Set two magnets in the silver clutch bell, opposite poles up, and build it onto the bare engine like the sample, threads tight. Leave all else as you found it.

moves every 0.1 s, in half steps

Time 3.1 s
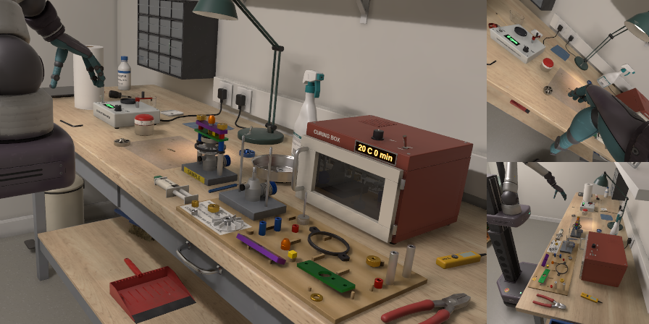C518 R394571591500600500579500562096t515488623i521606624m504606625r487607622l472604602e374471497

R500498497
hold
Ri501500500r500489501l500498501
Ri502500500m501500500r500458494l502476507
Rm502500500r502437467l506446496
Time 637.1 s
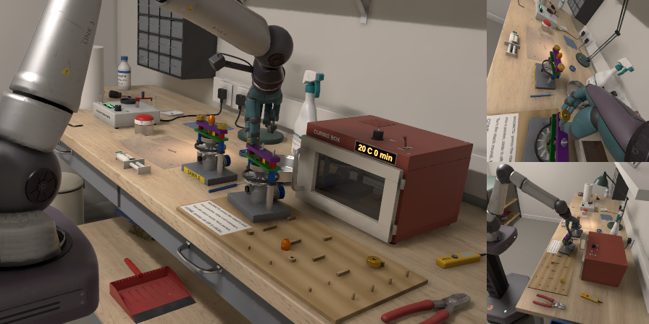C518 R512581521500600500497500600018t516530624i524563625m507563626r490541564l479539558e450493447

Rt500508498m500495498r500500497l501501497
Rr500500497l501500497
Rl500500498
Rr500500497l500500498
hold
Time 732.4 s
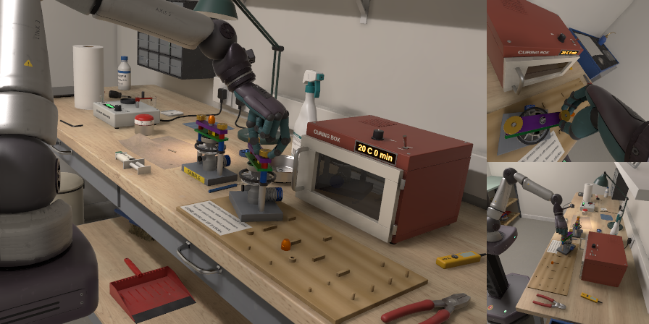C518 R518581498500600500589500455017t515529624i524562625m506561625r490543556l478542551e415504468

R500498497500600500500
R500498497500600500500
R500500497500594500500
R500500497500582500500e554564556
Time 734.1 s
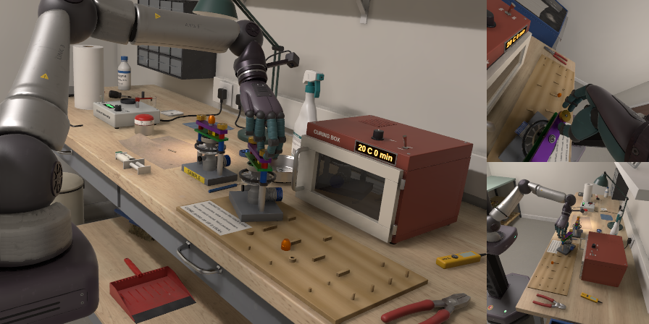C518 R518581498501600500537500407030t515524624i524569625m506569626r490541563l478540557e425521485

Rr500500502
Rr500500502l500500502
hold
R500500497500496500500r500499501l500500501
R500498497500472500500
R500498497500444500500
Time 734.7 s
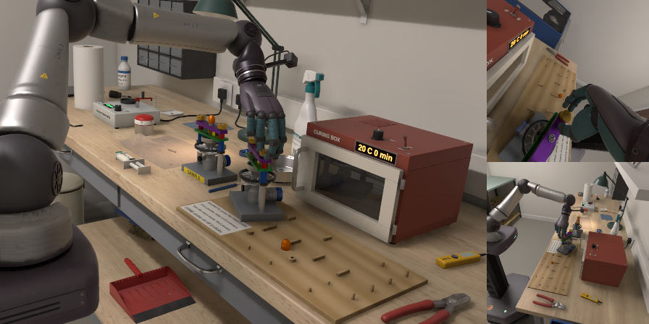C518 R518581498500600500544500410030t515524624i524569625m506569626r490540566l478539559e424521485

R498498496500410500500
R498498496500386500500
R498498496500370500500
R497500497500366500500
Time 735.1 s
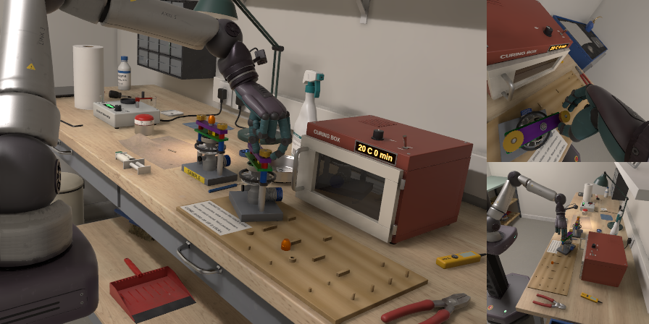C518 R518581498499600500587501451030t515524624i524569625m506569626r490540566l478539559e416509473

R497500497501372499500
R499500499501382499500
R499500499501396499500
R499498499501410499500
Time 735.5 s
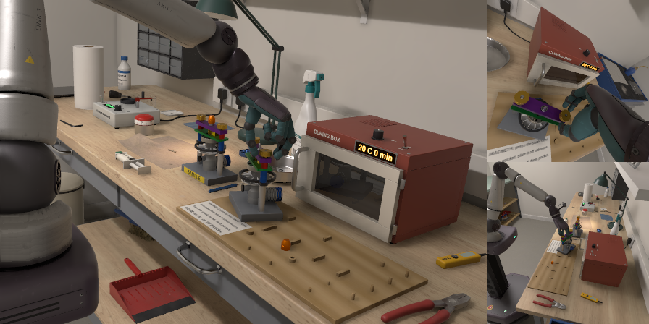C518 R518581498498600500599502513030t515524624i524569625m506569626r490540566l478539559e421494453

R499496499503424497500
R499496499503432497500
R500494497503436497500
R498496496501436499500
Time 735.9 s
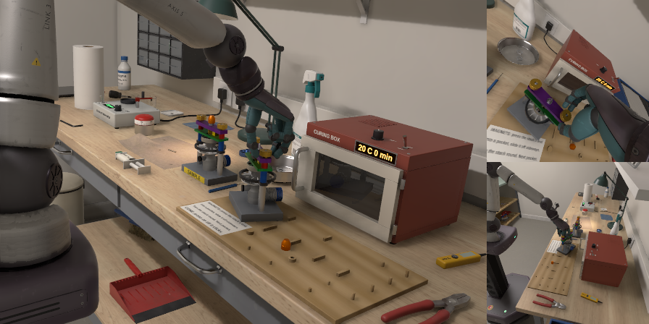C518 R518581498499600500587501549030t515524624i524569625m506569626r490540566l478539559e431488439

R500494494501436499500
R498496496501434499500
R500496497501430499500
R500496497501426499500
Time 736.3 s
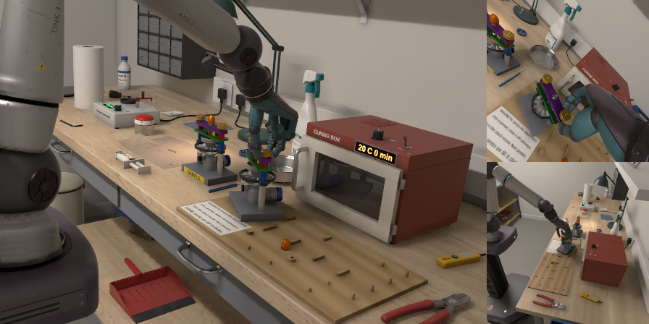C518 R518581498499600500564501577031t515524624i524570625m506569626r490540566l478539559e438486431

R501496499501416499500
R501496499501406499500
R501496499503388500500e576520519
R501498499503374500500
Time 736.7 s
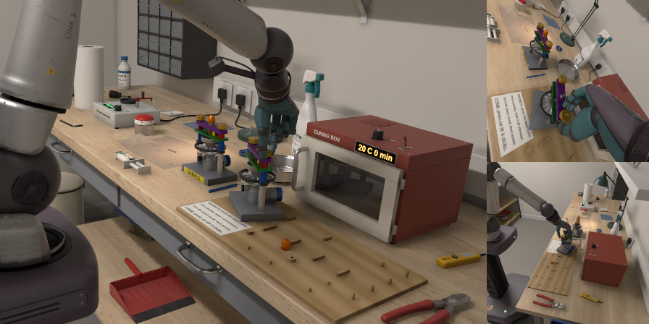C518 R518581498500600499517501599031t515524624i524569625m506569626r490540566l478539559e448488431

R501498499503362500500
R500498497501358501500
R500498494501370501500
R501500493501390501500t500505500i500495500m500494500
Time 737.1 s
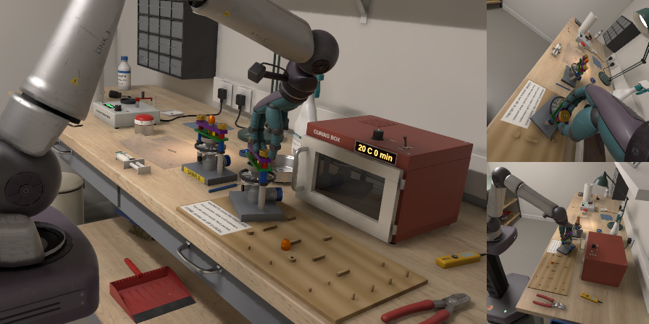C518 R518581498500600500446500584030t515524624i524569625m506569626r490540566l478539559e463494437

R501500493501428501500
R500500494499460501500t500505500i500495500m500494500
Rt500505500i500495500m500494500
Ri499500500m500499499
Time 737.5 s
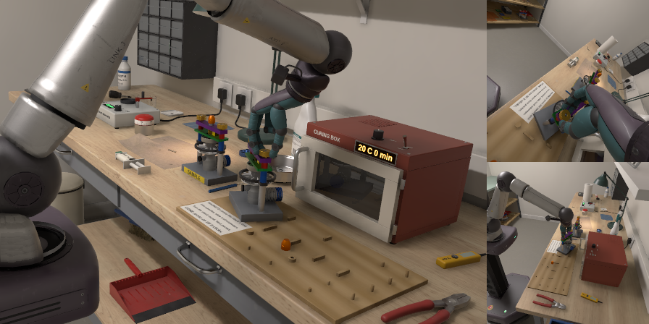C518 R518581498500600500427500569019t515529625i524564626m506563626r490540566l478539559e470499439

Rt500502499i499499499m500498498
R500500497500500500500t501507498i499497499m500496498r500501498l501500498
Rt501508498i499495499m500494498r500500497
Rr500500497l501500497
Rt501507498r500500497
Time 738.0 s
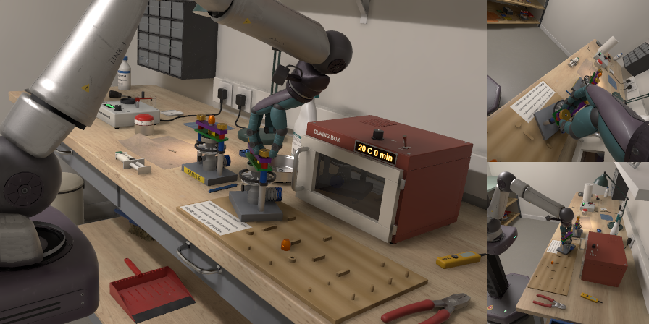C518 R518581498500600500427500568018t515530624i523564625m507563625r490540563l479539557e470499440

Ri500496499r500500497l500500498
Rr500500497l500500498
hold
Rr500501497l500501498
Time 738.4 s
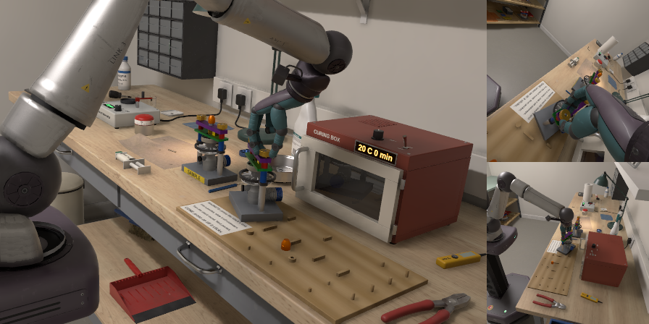C518 R518581498500600500427500569018t515530624i524564625m507563625r490540560l479540554e470499440

R498498496
R498498496500504500500r500501498l500501498
R498498496500522500500
R498498496500546500500r499501499l500501498
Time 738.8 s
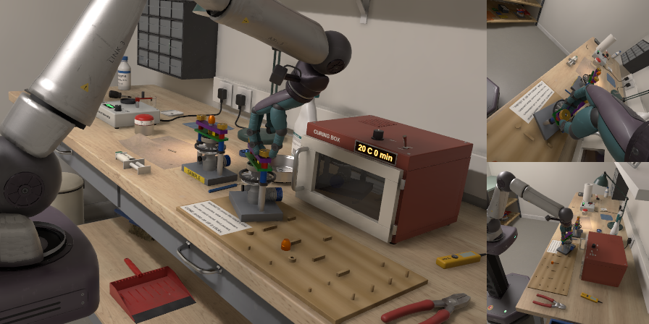C518 R518581498500600500431500573018t515530624i524564625m507563625r490541557l478541552e470499439

R498498496500572500500
R498498496501592499500
R498498496501604499500r500501499e420458474
R498498496501610499500
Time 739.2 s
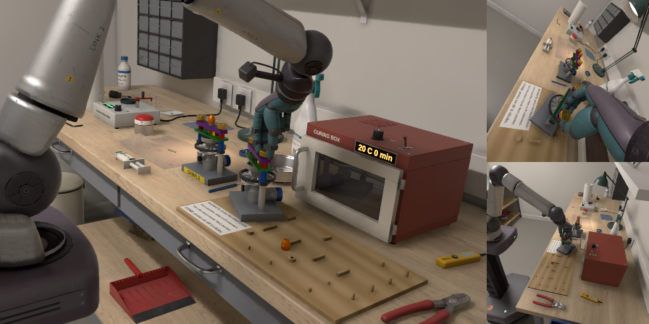C518 R518581498500600500473500596018t514530624i524563625m507563625r490542556l478542551e461493435

R500498497500610500500
R500498497500608500500
R500498497501598499500
R499498499501588499500
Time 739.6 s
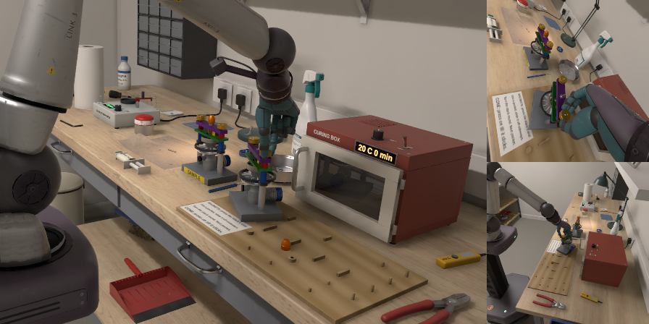C518 R518581498499600499524501597018t514530624i524563625m507563625r490542556l478542551e448488431

R499498499501576499500
R499498499501566499500
R499498499501560499500t502506499m499497499
R499498499501556499500t502505499i499498499r500500501l501500501
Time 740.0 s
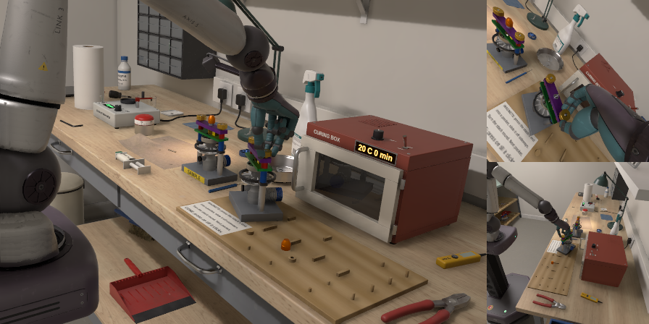C518 R518581498499600500559501581018t514530624i524563625m506562625r490542556l478542551e441486431

R499498499501552499500l501499502
R499498499501552499500r500500502
R499498499500550500500
R499498499500550500500
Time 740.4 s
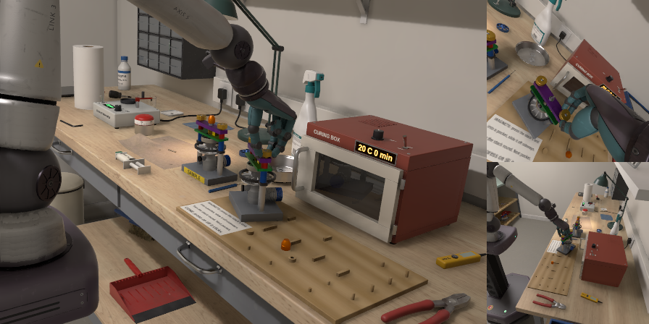C518 R518581498500600500581500558018t514530624i524564625m506562625r490542558l479541553e435486433

R499498499500548500500t502506498i500497499
R501498499501548499500t502505499e456514549
R501498499501550499500
R501498499501552499500i499498500
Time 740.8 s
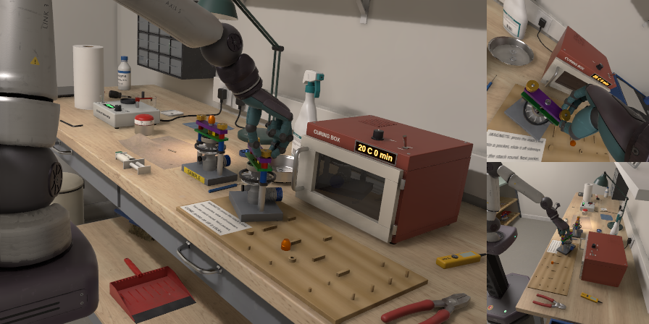C518 R518581498500600500594500535018t515529624i524563625m506562625r490542558l479541553e429488440

R500498497500556500500t502507499
R500498497500560500500t502508498r500500499
R500498497500568500500t502509498i500497499l500501499
R501498499500574500500r500501498
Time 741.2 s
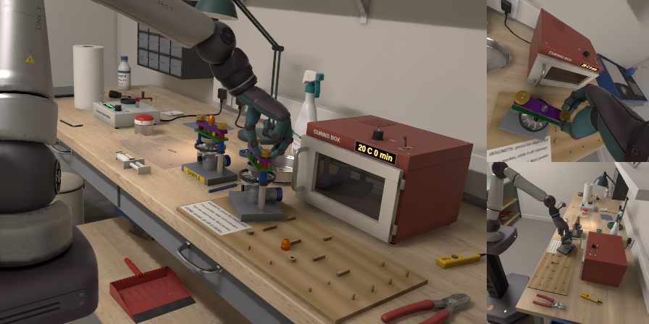C518 R518581498499600500600501507018t515530624i524563625m506562625r490542558l479541552e421493451

R501498499499584499500
R501498499499590499500l500500499
R500498500499596499500
R501498499501598499500
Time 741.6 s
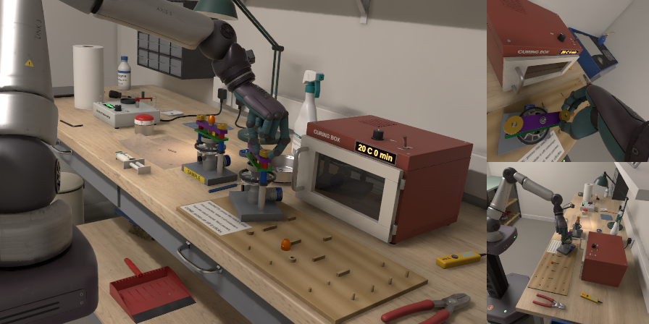C518 R518581498500600500589500454018t514530624i524563625m506562625r490543556l478542551e416503467

R501500499501600499500
R501500499500600500500
R500500497500594500500
R500500497500582503500
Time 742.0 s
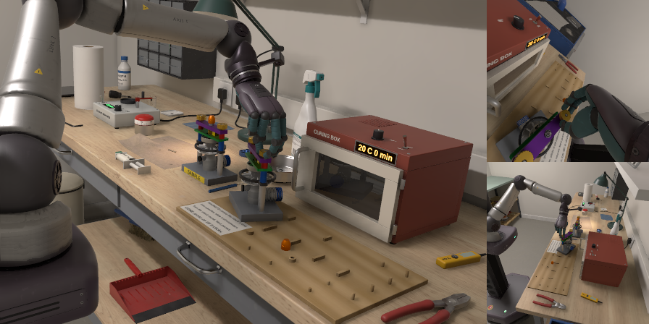C518 R518581498501600500554499416018t514530624i524563625m506563625r490543556l478541551e420515480

R501500496501556501500
R501500496t502506498
Rt501502500i500499500m500499500
Rt500499500i500501500m500501500
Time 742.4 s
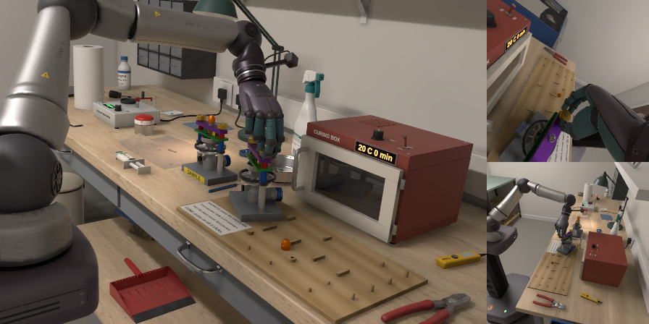C518 R518581498501600500537499407019t514529624i524563625m506563626r490543556l478541551e425520484

Rt500497500i500503500m500503500
Rt500495500i500506500m500505500
Ri500504500
Rm500504500r500499502l500499501
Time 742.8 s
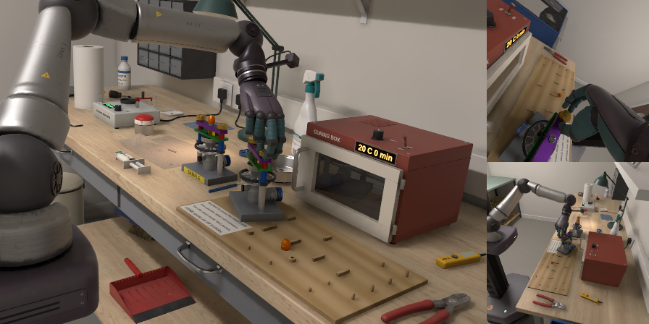C518 R518581498501600500537500407028t514525624i524568625m506568626r490543556l478541551e426520484

Rt501499500i500501500r500500504l501497503
Rr500499504l501498505
hold
Rr500497504l500500502
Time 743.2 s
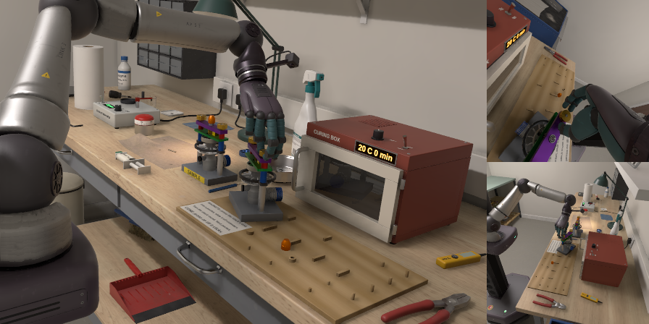C518 R518581498501600500537500407030t515524624i524569625m506570626r490542561l479539556e426520484

Rr500498504l500500502
hold
Rr500500502l500500502
Rr500500502
R500498497500496500500l501500502
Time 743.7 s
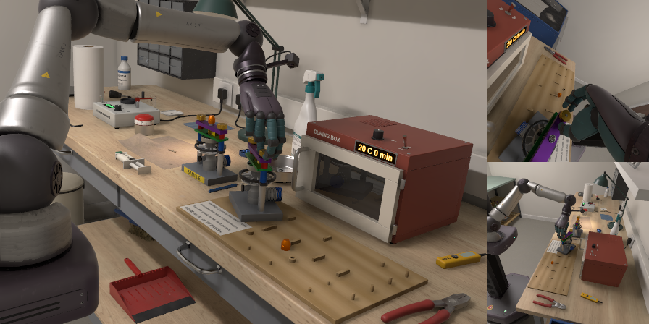C518 R518581498501600500537500407030t515524624i524569625m506570626r490540566l478539558e426520484

R500498497500472500500
R500498497500442500500
R498498496500408500500
R498498496500384500500
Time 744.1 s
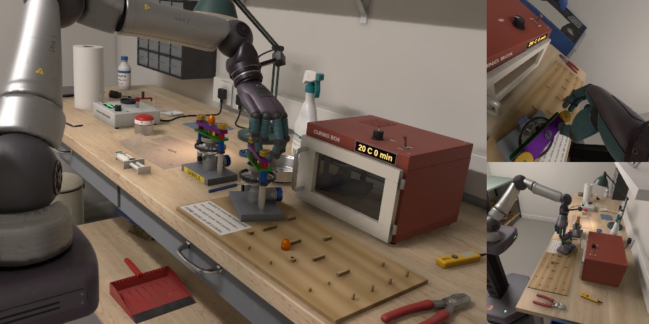C518 R518581498500600500565500424030t515524624i524569625m506570626r490540566l479539559e421515480

R497500497500370500500
R497500497500366500500
R497500497499370499500
R497500497500380497500
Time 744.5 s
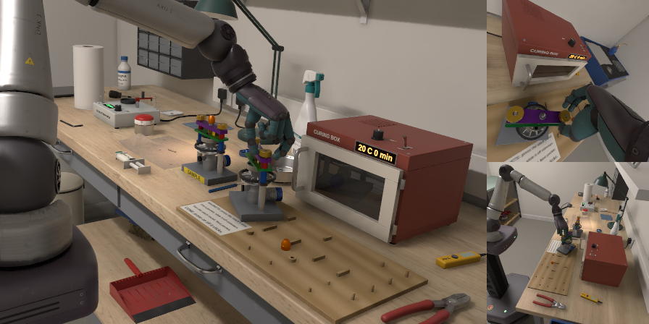C518 R518581498499600500597501477030t515524624i524569625m506570626r490540566l479539559e418499461

R497500497501394499500
R497498497501410499500
R499496499501422499500
R499496499501428499500
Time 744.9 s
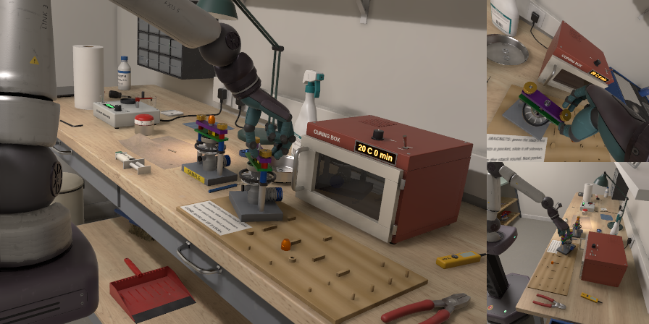C518 R518582498499600499594501535030t515524624i524569625m506570626r490540566l479539559e427489443

R500496497501432499500
R500496494501434499500
R501494496501432499500
R501494496503430500500
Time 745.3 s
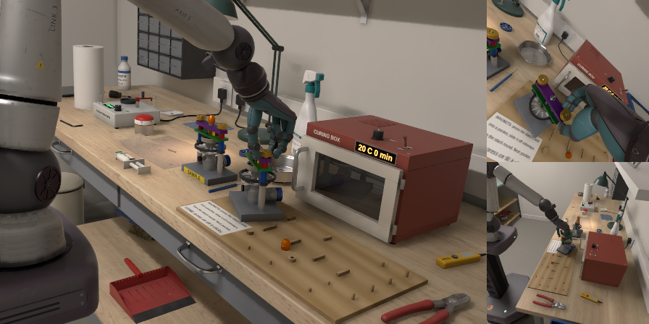C518 R518582498499600499575501566030t515524624i524569625m506570626r490540566l479539559e436486433

R500494497503426500500
R500496497503420500500i499500500
R499498499503408500500
R499498499503394500500
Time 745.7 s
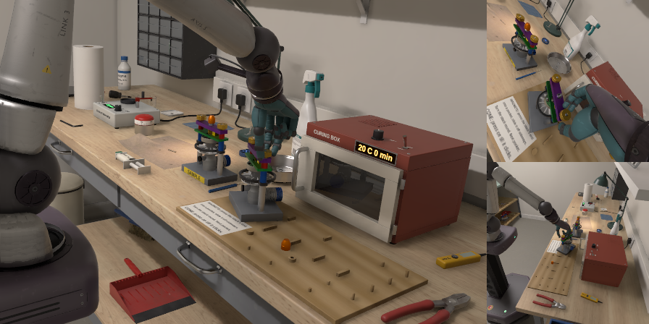C518 R518581498499600499545501589031t515524624i523570625m506570626r490540566l479539559e444487430

R501498499503376500500e586526523
R501498499503366500500i500499501
R501498499503370500500m501500500
R500498497503388500500t500505500i500495500m501495500
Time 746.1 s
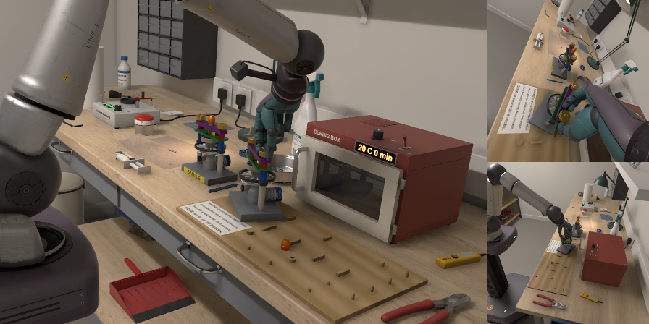C518 R518581498500600499470501596030t515524624i523569626m506570626r490540566l479539559e458491434

R500498494503424500500i500493500
Rt500505500i500493500m500494500
Rt500505500i500496500m500494500
Rt500499500i500499499m500494500
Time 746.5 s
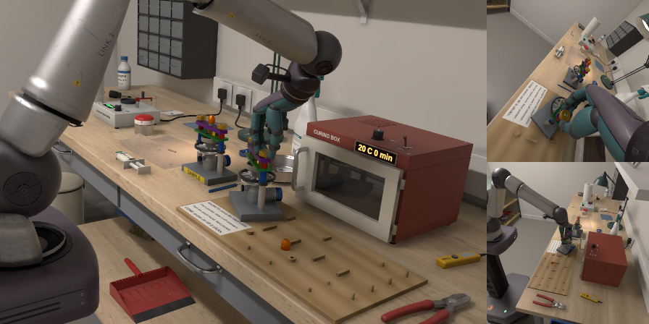C518 R518581498500600500448500585019t515529625i524563626m507563626r490540566l479539559e465495436

Rt501504499i500495499m500498499
Rt501513496i499490497m499495497r500501498l500501498
Rt502521493i498487496m499491495r500500497l500500497
R500500494500502500500t501517495i498489497m500492497r500500497
R500498497500514500500m500493497r500500497l501500498
